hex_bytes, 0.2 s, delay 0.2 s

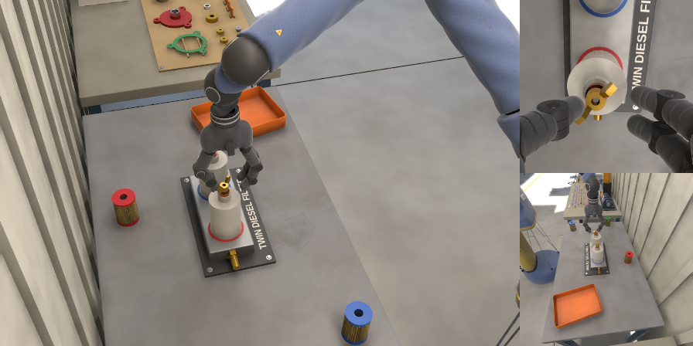R -61 984 981, 1 100 0, 97 -1 25, 42, tips 0 -33 177, 15 32 178, -15 32 178. Base. Camera 1164, 1 70 72, 100 -1 0

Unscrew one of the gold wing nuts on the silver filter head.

89977D82C800800800CF680086E7DC8007BF7E68007BF7E6800800800
